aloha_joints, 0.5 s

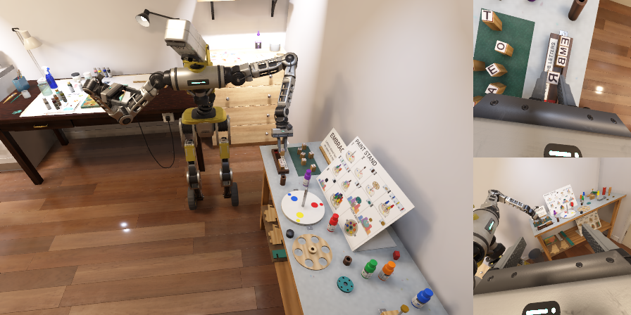R joints 15 48 42 115 -51 96 -26, 317 -305 414, 31 93 -19, 95 -32 -3, 110. L joints -4 105 -33 118 -117 26 44, 377 435 80, 47 -1 -88, -2 -100 1, 21. Torso joints 448. Base. Camera 1468 98 983, -76 6 -65, 9 100 -2
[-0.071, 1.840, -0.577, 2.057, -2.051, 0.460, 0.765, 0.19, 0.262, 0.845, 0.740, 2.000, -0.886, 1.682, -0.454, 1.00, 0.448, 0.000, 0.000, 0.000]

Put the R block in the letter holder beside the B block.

[-0.099, 1.649, -0.465, 2.029, -2.145, 0.630, 0.759, 0.11, 0.262, 0.845, 0.740, 2.001, -0.887, 1.681, -0.453, 1.00, 0.448, 0.000, 0.000, 0.000]
